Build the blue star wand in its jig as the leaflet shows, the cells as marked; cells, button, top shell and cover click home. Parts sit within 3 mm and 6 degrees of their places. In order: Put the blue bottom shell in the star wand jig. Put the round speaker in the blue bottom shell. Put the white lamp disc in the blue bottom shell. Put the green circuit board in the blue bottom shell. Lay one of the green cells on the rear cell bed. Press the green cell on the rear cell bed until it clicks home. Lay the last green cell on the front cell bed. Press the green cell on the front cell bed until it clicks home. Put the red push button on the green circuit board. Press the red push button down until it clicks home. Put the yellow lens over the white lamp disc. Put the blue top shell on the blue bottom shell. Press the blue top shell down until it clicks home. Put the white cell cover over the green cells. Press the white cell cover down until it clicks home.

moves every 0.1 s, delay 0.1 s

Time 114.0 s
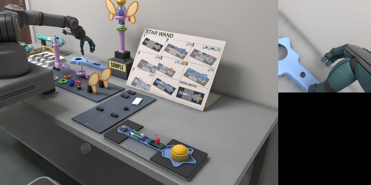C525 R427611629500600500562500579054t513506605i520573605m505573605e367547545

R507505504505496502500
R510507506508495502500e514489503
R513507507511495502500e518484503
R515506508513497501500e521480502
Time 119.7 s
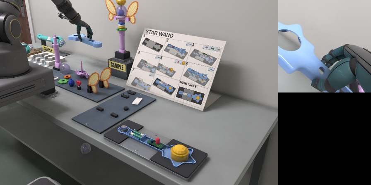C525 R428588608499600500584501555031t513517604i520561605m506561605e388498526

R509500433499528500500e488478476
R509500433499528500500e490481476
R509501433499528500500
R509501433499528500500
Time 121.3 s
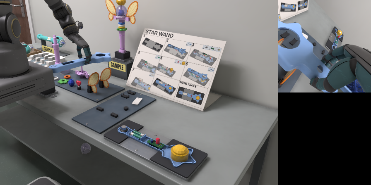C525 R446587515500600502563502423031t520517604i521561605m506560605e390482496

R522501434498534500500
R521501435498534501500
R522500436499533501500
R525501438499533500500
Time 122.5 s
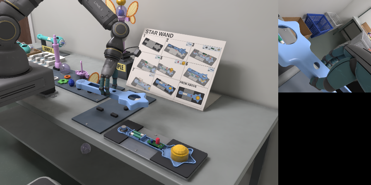C525 R478599463500600500454500411031t517518605i520561606m505560605e428506507

R529523497500514499500
R517513499500508499500t501521494
R508505500
hold
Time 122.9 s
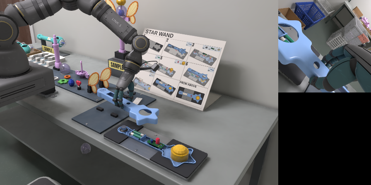C525 R490609461500600501437500423031t519518605i520561605m505560605e440521503

hold
hold
Rt501521494
hold
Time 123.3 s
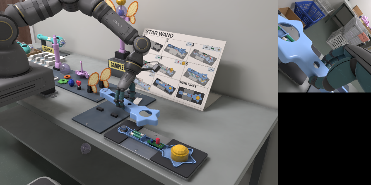C525 R490609461501600501436501423030t521518604i520561605m505560605e440521503

R499499501
hold
hold
hold
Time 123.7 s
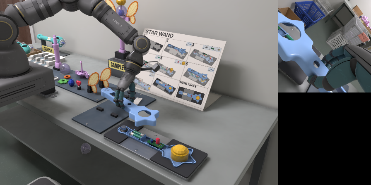C525 R490609462501600500437501423030t522518604i520561605m505559604e440521503

B500499500
B498492500
B494479500
B490465500
B486453500
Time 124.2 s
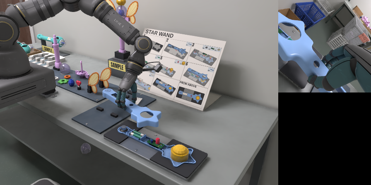C525 R494609456501600500437501423030t522518604i520561605m505559604e445521496

B484445500
B483441500
B484443500
B486449500
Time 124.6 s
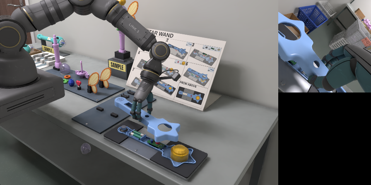C525 R509609435501600501437501423030t522518604i520561605m505559604e459521476

B489459500
B492472500
B496487501
hold
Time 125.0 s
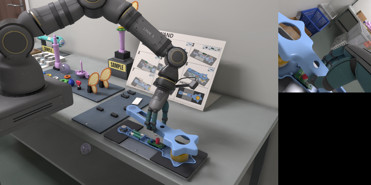C525 R517609424500600501437501423030t522518604i520561605m505559604e466521466

hold
hold
hold
hold
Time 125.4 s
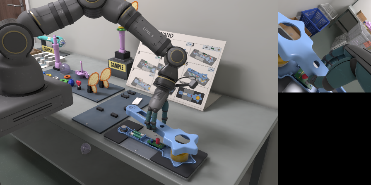C525 R516609425501600500437501423030t522518604i520561605m505559604e466521466

hold
R496504502499494500500
R492509504498489499500
R490512505497486499500
R490511505497487499500
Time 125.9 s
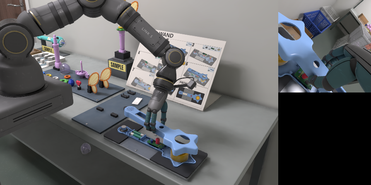C525 R515611426501600499443500418030t522518604i520561605m505559604e464520469

R494507503498491499500t500521494m499492498
R497503502
hold
hold
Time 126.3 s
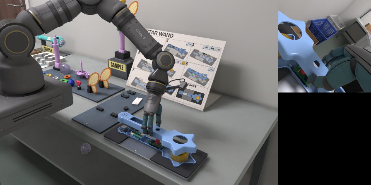C525 R513614427503600497452499412030t523518604i519561605m504558605e463519472

hold
R500503500500499501500t498518495i499490498m500494498
R500506499500497501500t498516496i500491498m500495498
R500508499500497502500t498515497m500496499
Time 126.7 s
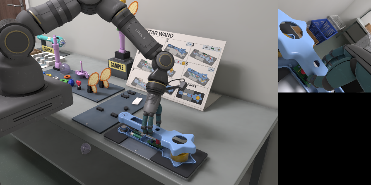C525 R512614427502600497452499412029t524518604i519561605m504558605e463519472

R500507500500497501500t497514497i500492499
R500505501t497513498m500496499
Rt498513497
R500500500i500493498
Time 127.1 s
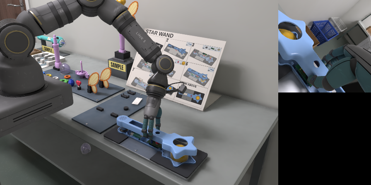C525 R512617426501600497456498410030t522517604i520562606m504559605e464521472

Rt498512497
Rm500496499
R500500500i499493499
R500502500
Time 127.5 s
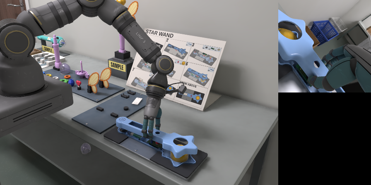C525 R512617426501600497456498410031t522517604i520562605m504559605e464521472

R499505500500502500500
R499507499
R500507499500503500500
hold
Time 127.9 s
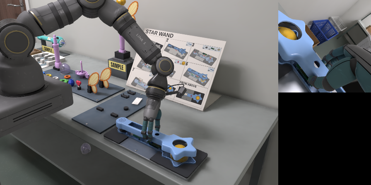C525 R512619426501600497454498411031t522517604i519562605m504559605e464523472

hold
hold
R500501500500500501500
R500503500
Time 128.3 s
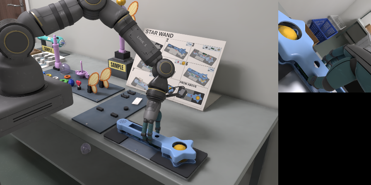C525 R512620426501600497453498412031t522517604i519562605m504559605e465523472

R500504500501501501500
R500504500
hold
R500502500
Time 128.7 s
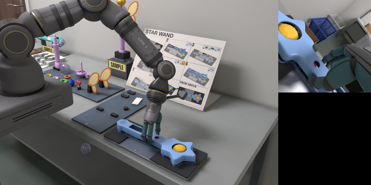C525 R512621426499600498452498412031t522517604i519562605m504559605e466525471

R501501501
hold
R501501502
R501501502
R502501502
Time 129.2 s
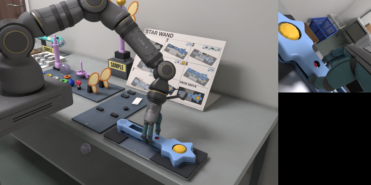C525 R512621426500600498452498412031t522518604i519562606m504560605e466525471

hold
R501501501
R500501501
R499501500
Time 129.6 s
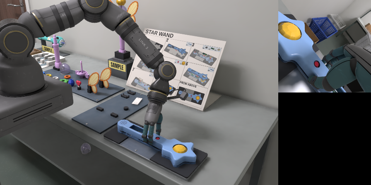C525 R513622427499600498452498412031t522518604i519562606m504560605e466526471

R499502499
R499503499
R500504499
R500503500
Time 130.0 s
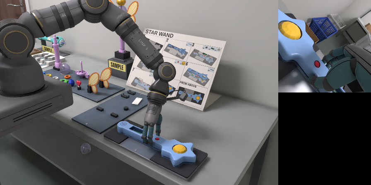C525 R513623426499600498452498412031t522518604i519562606m504560605e466526471

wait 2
Rt499506499i500497499m500498499
Rt499500500i500500501m500499500
Rt500499500i500501500m500501500
Rt500499500i500502500m500502500
Rt500498500i500502500m500503500
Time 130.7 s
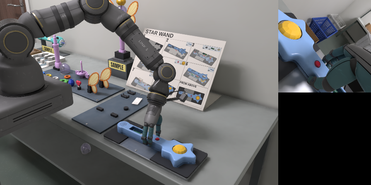C525 R513623426500600498452498412034t522516604i519564606m504561605e466526471

Rt500497500i500503500m500503500
R500500500t496494500i500504499m500507500
Rt494496500m501506500
Rt493497500i501502500
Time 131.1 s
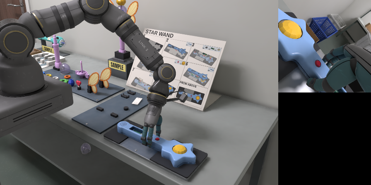C525 R513624426500600498452498412044t519511604i519567605m505567605e466527471

hold
R500494500t497499500
R500485500
R501481505t498500500
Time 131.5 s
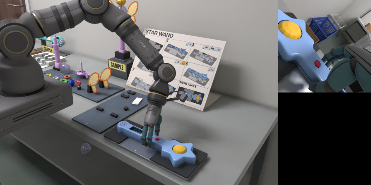C525 R513623426499600498452498412046t514510604i520568605m505569605e466526471

R503484515501500500500
R504492521
R504498523502500500500
R503502517
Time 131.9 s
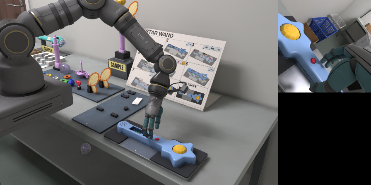C525 R514618433500600499452499412046t513510604i520568605m505569605e464523473

R502504509
R501506503
R500507501
R500510501
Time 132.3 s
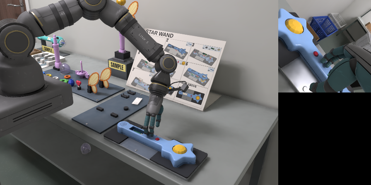C525 R514619435500600500452499412046t513510604i520568605m505569605e464524473

R500513501
R500514501m500500501
R500514501
Ri499501501
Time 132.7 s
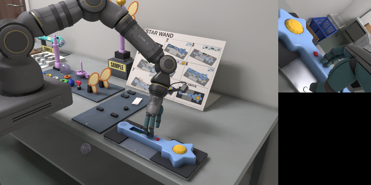C525 R514619435499600498452498412045t513510604i520568605m505568604e465525474

R502501500500500500500
hold
R501501500m501501502
hold
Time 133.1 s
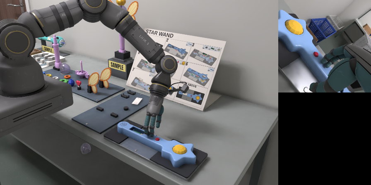C525 R515619435499600496452496412046t513510604i519568606m505568605e464526474

hold
R501494500i501500500
R501486500m500502501
R500481499m500501500
